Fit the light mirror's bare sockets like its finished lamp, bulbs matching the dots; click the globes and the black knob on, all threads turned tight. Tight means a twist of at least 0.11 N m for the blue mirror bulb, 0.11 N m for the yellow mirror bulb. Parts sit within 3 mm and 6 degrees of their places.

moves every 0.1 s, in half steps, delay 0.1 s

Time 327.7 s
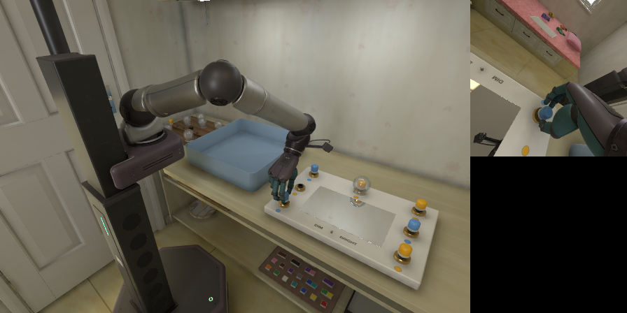C530 R537636416500600500440500420032t515523624i524570625m506570625r490540566l478539558e492537397

R497498501500360500500e457442479
R497498501498360499500
R496496503498360499500e439448462
R496496503500358500500
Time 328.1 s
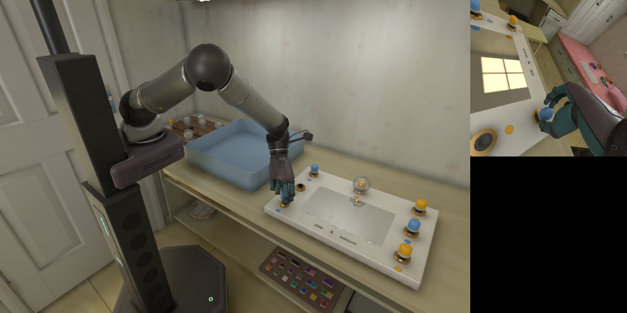C530 R537636415500600500523500403032t515523624i524570625m506570625r490540566l479539560e484525393

R495498504500358500500e420456447
R496498503501358498500e419448460
R496498503501360498500e430436486
R495498502501360498500
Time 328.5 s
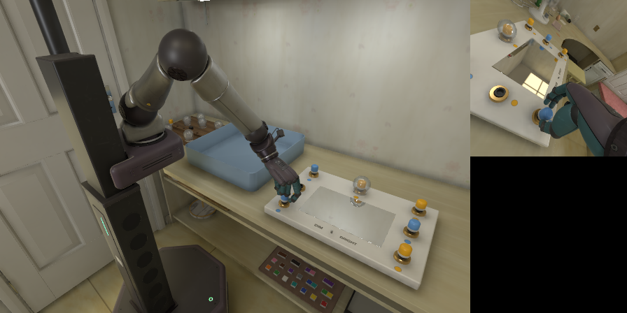C530 R538636415500600500579500439032t515523624i524570625m506570625r490540566l479539560e475520387

R492498502500360500500
R491498500500358500500
R493498496500358500500
R494500494500358500500e484522471
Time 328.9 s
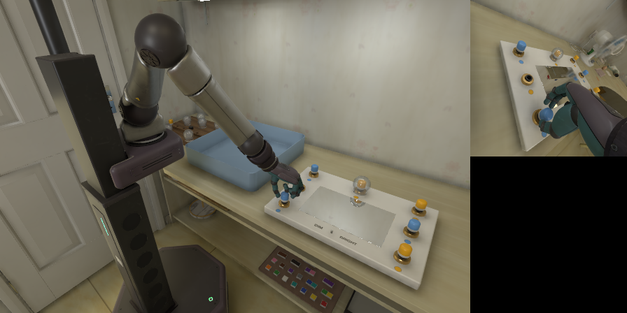C530 R537635416500600500597500522032t515523624i524570625m506570625r490540566l479539560e464513384

R497500494500360500500e505534478
R498498495501360498500
R498498495503360499500
R498500495502360501500
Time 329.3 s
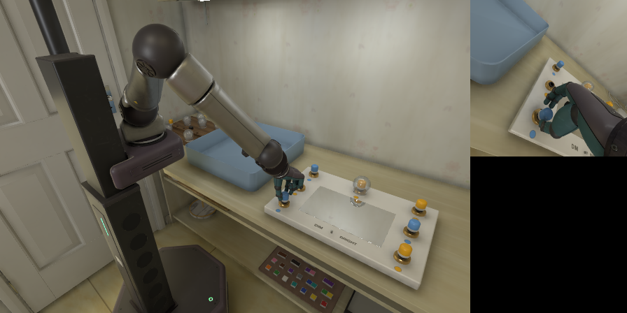C530 R537635416500600500561500579032t515523624i524570625m506570625r490540566l479539560e465517381

R498500495499360502500
R499498497499360502500
R501498498500360500500
R503498499500360500500
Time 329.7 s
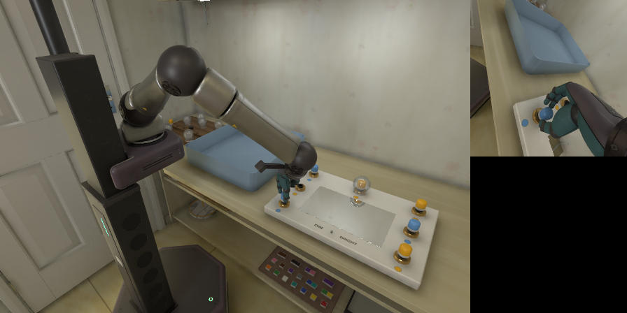C530 R536636416501600500478500598032t515523624i524570625m506570625r490540566l479539560e477529383

R503498499499360502500
R504498502499360502500
R504498502499360502500
R504498502499364502500e553516566
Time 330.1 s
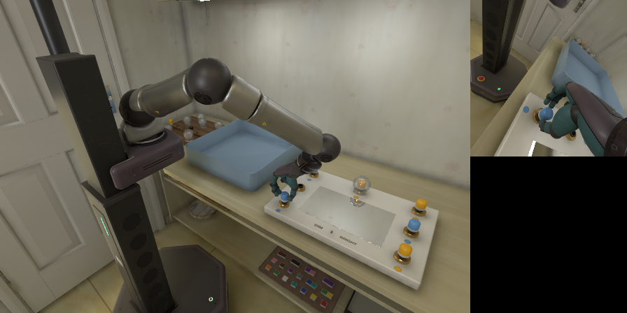C530 R536636415501600500422501562032t515523624i524570625m506570625r490540566l479539560e487534390

R503498504499378502500
R503498504499394502500
R501500503499408502500e510516508
R499498502500430500500e501530482
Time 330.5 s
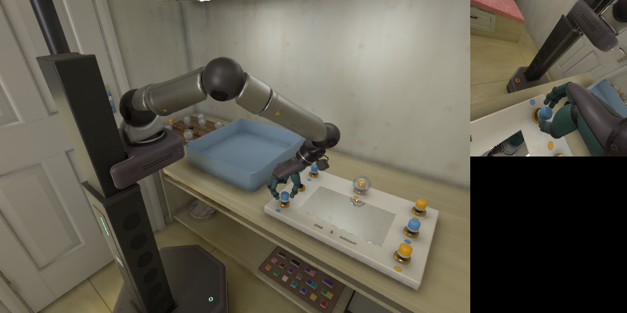C530 R537635415500600500400500501032t515523624i524570625m506570625r490540566l479539560e494535400

R500498500500458500500
Re495518484
R500498500
hold
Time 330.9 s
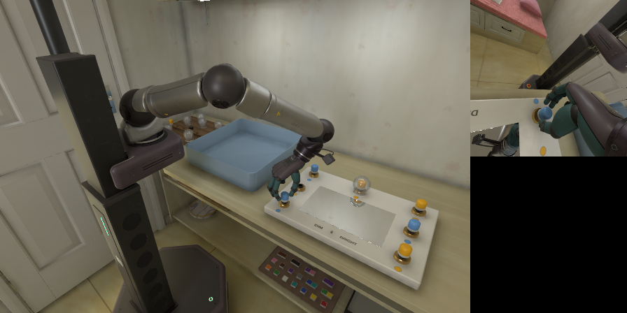C530 R537635415499600500403500477032t515523624i524570625m506570625r490540566l479539560e494539397

hold
Rt500501500m500499500
Rt500505500i500491500m500495500
R496500500
R496500500500502500500t500505500i500496500m500495500
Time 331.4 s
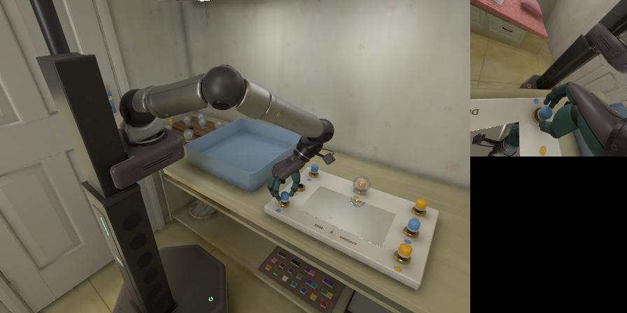C530 R537635415500600500403500476029t515525624i524568625m506569625r490540566l479539560e494540397

Rt500499500i500497500m500495500
R498500499500504500500t500505499i499498500m500498499
R498500499500508500500t501515495i499494498m500495497r500501498l500500498
R498500499500526500500t503525492i498490497m500491496r500500497l500500497
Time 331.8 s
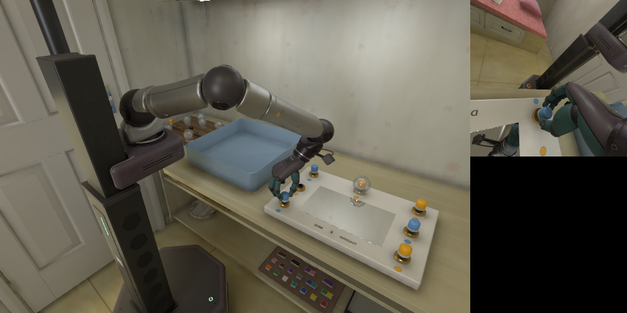C530 R537636415499600500403500478021t515527624i524563625m506563625r490540566l479539560e494540397

R497498501500550500500t503526491i498488496m499490496r500500497
R496498500501584498500t504526491i498487496m499489496r500500497l501500497
R495498502501614498500r500500497e469514449
R495498502500634500500r500500497l501501498
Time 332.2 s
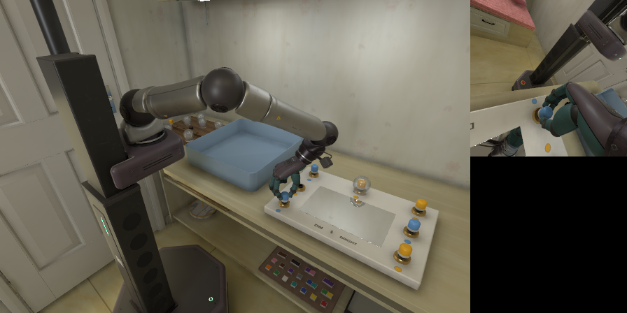C530 R537636415500600500400500508018t514529624i524561625m506562624r490540562l479539556e491541393

R496498503500642500500r500500497l500500498
R497498501502646501500e427492421
R499498502502648501500m500491496r500501497l500500498
R499498502502648501500
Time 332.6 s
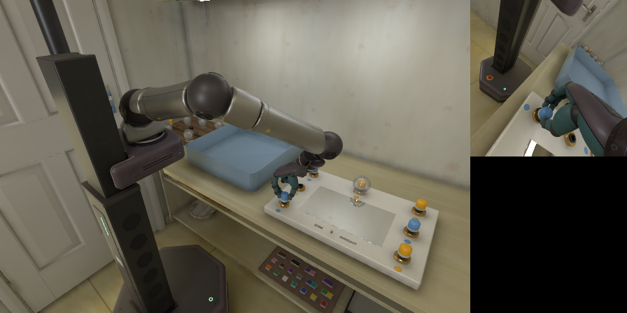C530 R537636416500600499426501568017t514529624i524561625m506562624r491540559l479539554e485541385

R499498502502648501500
R498498504503648499500r499501499l500501499e410428464
R499498502501650498500
R499498502501650498500
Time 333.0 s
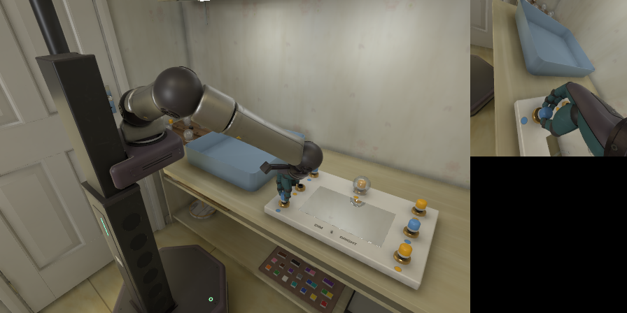C530 R537636416500600500508500600018t514529624i524561625m506562624r490541557l479540552e468530375

R499498502500650500500r500501499l500501499
R499498502500648500500
R499500502500648500500
R499500502501648498500
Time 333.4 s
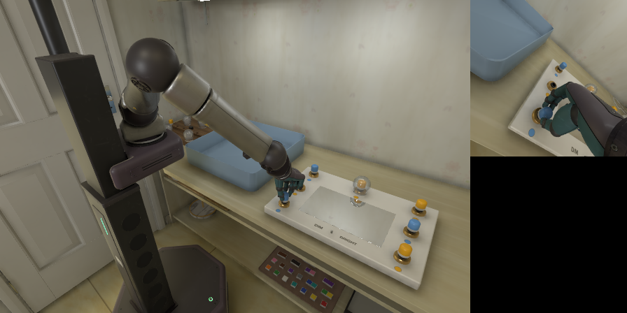C530 R537636416499600500571501570018t514529624i524561625m506562624r490542556l478541551e462520377

R500498500499648497500
R498498499498648499500e577442629
R498498499496648500500t506525491i498490496m500492497r500501500
R499498497496648500500e582478630
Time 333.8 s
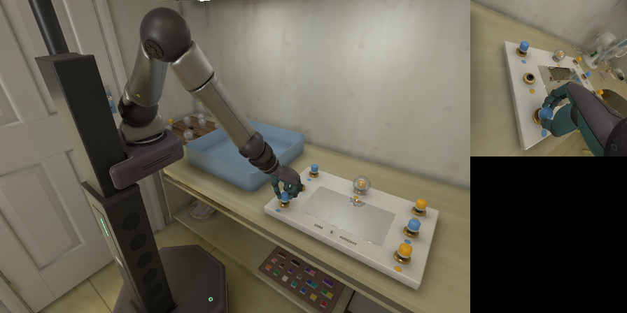C530 R537636416499600502600501497017t513529624i524560625m506562624r490542556l478541551e469509392

R499498497496648500500
R498498499497648501500e565518584
R496498500497648501500t507526491
R496498500498648504500t507527491
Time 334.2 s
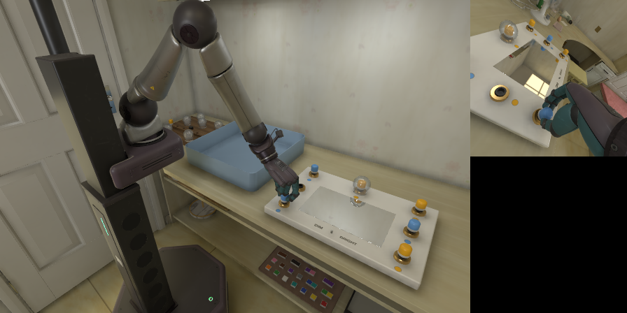C530 R538636415501600501559500419018t513528624i524560625m506561624r490543556l478541551e484508412

R495498502498646504500e554554525
R496498503500640504500
R495498502501630503500
R495498502501620503500t512525492i498491497m499490496
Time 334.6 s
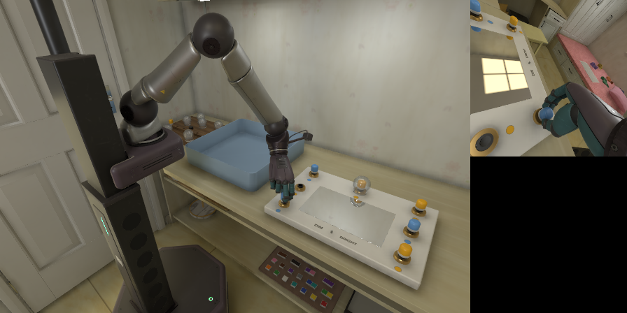C530 R538636415501600500494500400017t510529624i524559624m507563625r490543556l478541551e490515415

R493498501499608502500e526554482
R493498501499596502500t516523492
R495498502500582500500t517521493
R496498500502558501500t519520494i497492497m499491496
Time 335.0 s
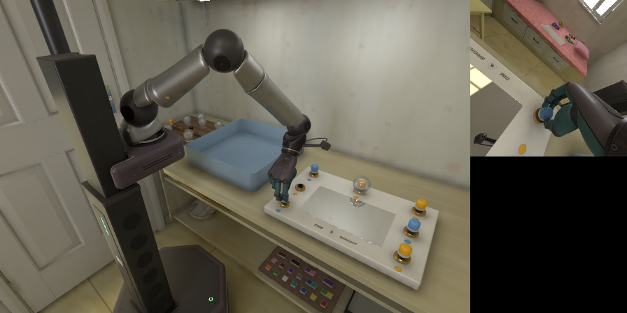C530 R537636415500600500438500422015t506531623i525560625m506563625r490543556l478541551e495523413

R498498499t518518494m499494497
Rt517518495
R499498497500506500500i498489496m500496499
Rt517520493i497487495m500495498
